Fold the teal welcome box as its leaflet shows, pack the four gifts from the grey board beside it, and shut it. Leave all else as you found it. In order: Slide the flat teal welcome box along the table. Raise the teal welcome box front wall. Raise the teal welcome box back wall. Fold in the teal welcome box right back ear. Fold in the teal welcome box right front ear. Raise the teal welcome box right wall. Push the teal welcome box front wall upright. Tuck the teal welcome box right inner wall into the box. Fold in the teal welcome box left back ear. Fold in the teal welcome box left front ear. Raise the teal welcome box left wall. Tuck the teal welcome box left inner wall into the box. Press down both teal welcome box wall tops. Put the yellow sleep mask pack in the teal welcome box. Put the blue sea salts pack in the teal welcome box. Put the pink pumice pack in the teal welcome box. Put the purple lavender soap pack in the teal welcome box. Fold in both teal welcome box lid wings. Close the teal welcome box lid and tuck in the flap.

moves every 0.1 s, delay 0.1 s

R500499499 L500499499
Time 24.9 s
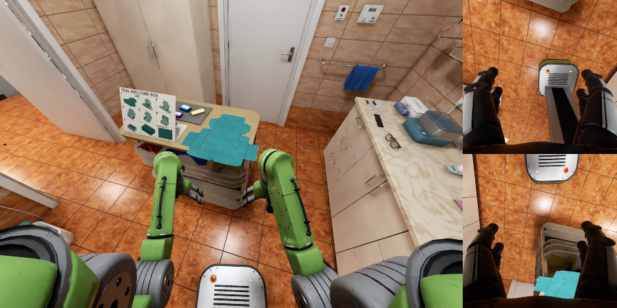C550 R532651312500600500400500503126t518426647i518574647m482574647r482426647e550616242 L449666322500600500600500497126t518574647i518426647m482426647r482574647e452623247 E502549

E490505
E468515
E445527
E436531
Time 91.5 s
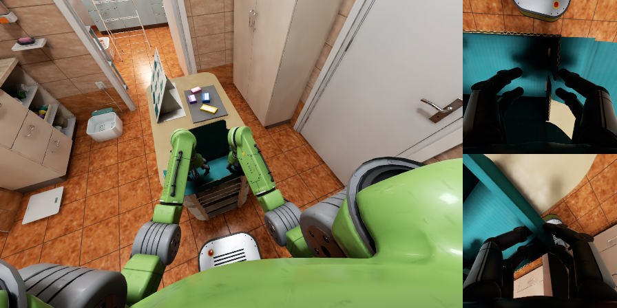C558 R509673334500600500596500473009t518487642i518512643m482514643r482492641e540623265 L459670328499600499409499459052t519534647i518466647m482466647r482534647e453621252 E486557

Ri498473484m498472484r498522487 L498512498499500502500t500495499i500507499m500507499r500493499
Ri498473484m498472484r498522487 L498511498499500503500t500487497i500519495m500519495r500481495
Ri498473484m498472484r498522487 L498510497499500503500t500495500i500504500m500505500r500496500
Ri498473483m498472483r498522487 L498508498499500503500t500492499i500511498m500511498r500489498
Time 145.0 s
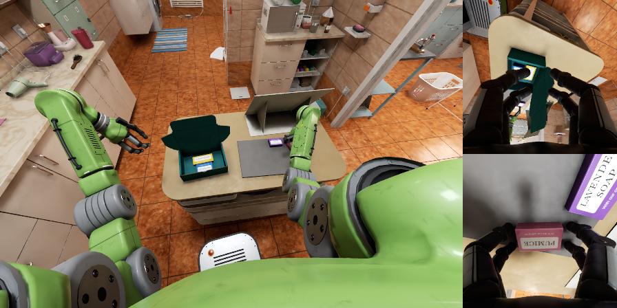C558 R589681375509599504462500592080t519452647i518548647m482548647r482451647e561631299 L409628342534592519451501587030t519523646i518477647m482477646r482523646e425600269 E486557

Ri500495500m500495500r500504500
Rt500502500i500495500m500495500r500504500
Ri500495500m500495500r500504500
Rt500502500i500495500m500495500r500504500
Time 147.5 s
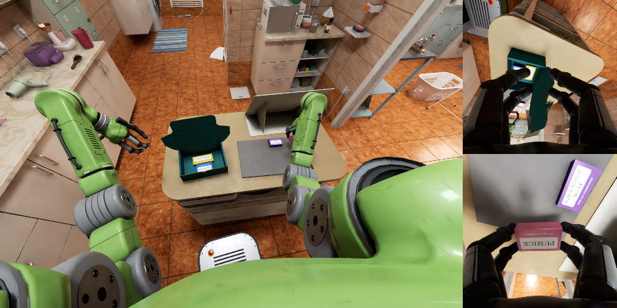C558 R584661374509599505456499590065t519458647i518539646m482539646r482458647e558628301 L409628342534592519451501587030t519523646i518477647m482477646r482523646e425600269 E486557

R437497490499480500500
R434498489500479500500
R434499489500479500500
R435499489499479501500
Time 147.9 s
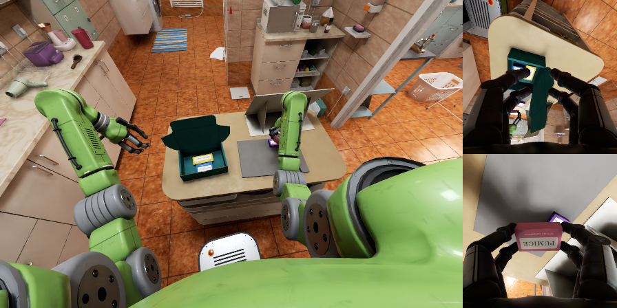C558 R558660370508599508433500574065t519458647i518539646m482539646r482458647e548631295 L410628342534592519451501587030t519523646i518477647m482477646r482523646e425600269 E486557

R435499489499479501500
R435499489500479501500
R435499490500479501500
R435499490500479501500
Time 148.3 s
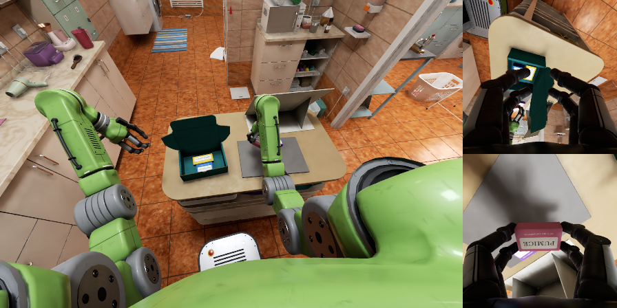C558 R531660366506599509413500550065t519458647i518539646m482539646r482458647e538631292 L410628342534592519451501587030t519523646i518477647m482477646r482523646e425600269 E486557

R435499489500479501500
R436499489500479501500
R437498489500479500500
R437498490500480500500
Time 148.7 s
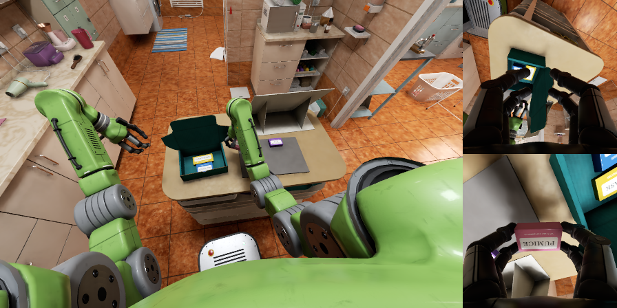C558 R503660362503599510402500521065t519458647i518539646m482539646r482458647e528630292 L410628342534592519451501587030t519523646i518477647m482477646r482523646e426600269 E486557

R436499490500480501500
R436499490500479501500
R437498489500479501500
R441498490500481501500
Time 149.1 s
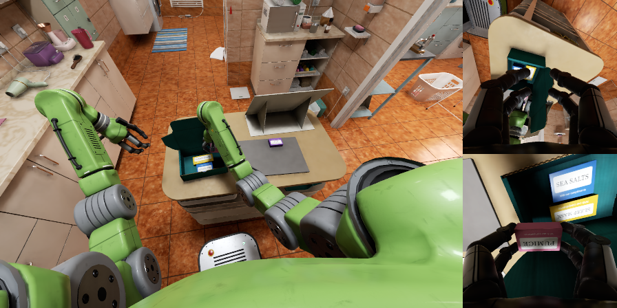C558 R476660358500599510400501491065t519458647i518539646m482539646r482458647e515626294 L410628342534592519451501587030t519523646i518477647m482477646r482523646e426600269 E486557

R463498493500488502500
R488498497
hold
hold
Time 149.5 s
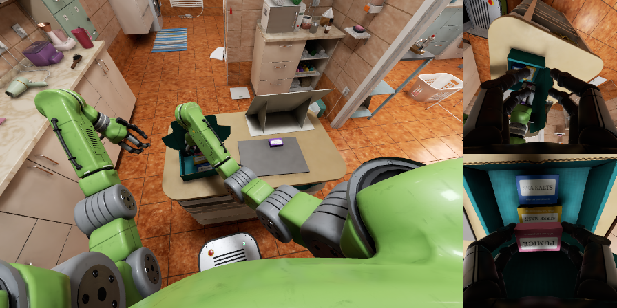C558 R463659356498599510403500477065t519458647i518539646m482539646r482458647e511624294 L410628342534592519451501587030t519523646i518477647m482477646r482523646e426600269 E486557

hold
hold
R502499500
hold
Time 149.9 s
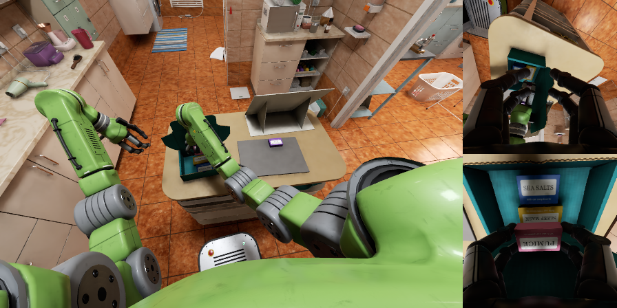C558 R463659356497599510403500477065t519458647i518539646m482539646r482458647e511624294 L410628342534592519451501587030t519523646i518477647m482477646r482523646e426600269 E486557

hold
hold
R502514499
R501529498
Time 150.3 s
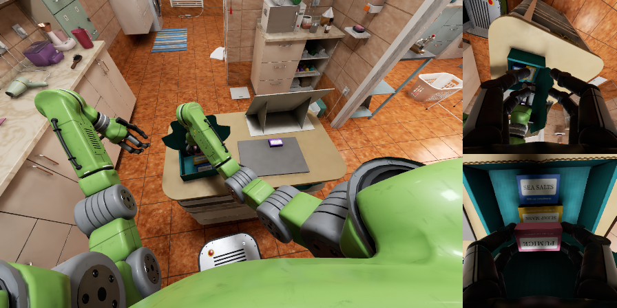C558 R463660356497599510403500477065t519458647i518539646m482539646r482458647e512625294 L410628342534592519451501587030t519523646i518477647m482477646r482523646e426600269 E486557

R501534497
R500530498
R501525498
R501520498t500507499i500490499m500490499r500511499
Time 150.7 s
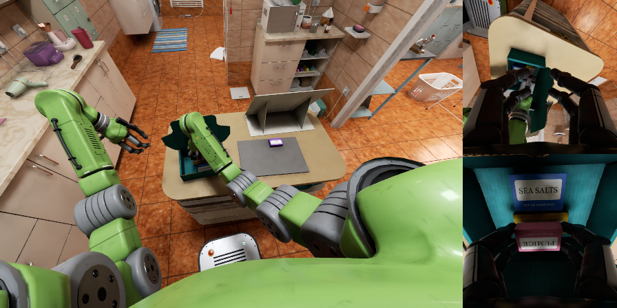C558 R463674356498600510403500477065t519458647i518539646m482539646r482458647e513629292 L410628342534592519451501587030t519523646i518477647m482477646r482523646e426600269 E486557

R502511499t500502500i500497500m500497500r500504500
R502503499t500499500i500501500m500501500r500499500
Rt500499500i500501500m500501500r500499500
Rt500498500i500502500m500502500r500498500
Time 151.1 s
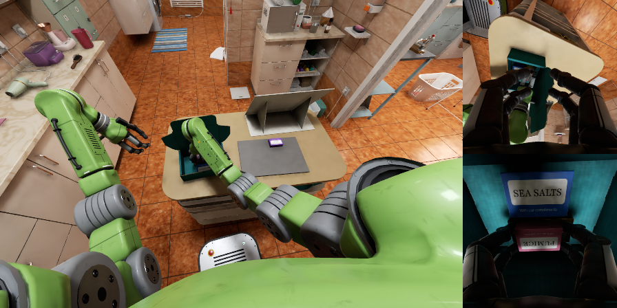C558 R463678356497599510403500477068t519456647i518540646m482540647r482457647e514630291 L410628342534592519451501587030t519523646i518477647m482477646r482523646e426600269 E486557

Rt500498500i500502500m500502500r500498500
Rt500495500i500507500m500507500r500495500
Rt500497500r500496500
Rr500498500
hold
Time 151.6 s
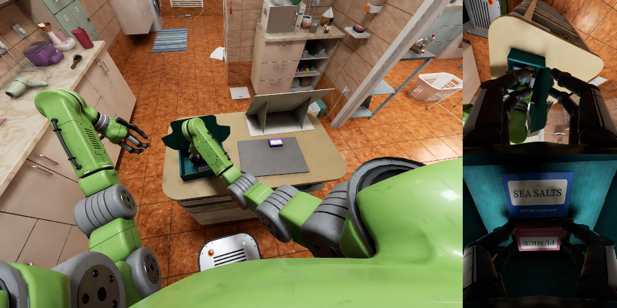C558 R463678356497599510403500477079t519452647i518547646m482548647r482452647e514630291 L410628342534592519451501587030t519523646i518477647m482477646r482523646e426600269 E486557

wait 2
R501476498
R503455497
R512452498
R525464499t500498500i500503500m500502500r500498500
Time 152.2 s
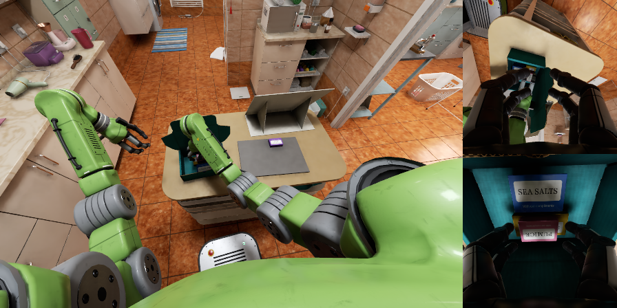C558 R464666355497599510403499477079t519452647i518548646m482548647r482452647e513627292 L410628342534592519451501587030t519523646i518477647m482477646r482523646e426600269 E486557

R542479501499501499500t500494500i500506500m500506500r500494500
R555492502499502499500t500495500
R562499503r500496500
R564500503500502500500
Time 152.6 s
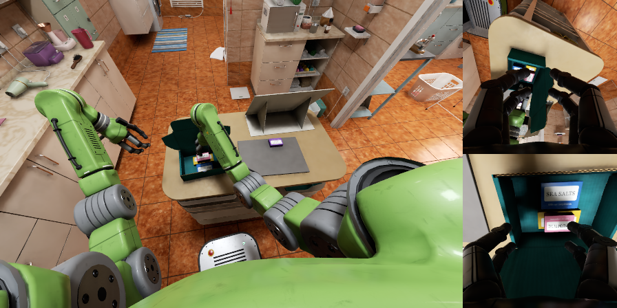C558 R482659356497599510402499479089t519447647i518553646m482553647r482447647e523630290 L410628342534592519451501587030t519523646i518477647m482477646r482523646e426600269 E486557

R564499504
R563500505499502499500
R562501508499502499500
R561502512500502499500
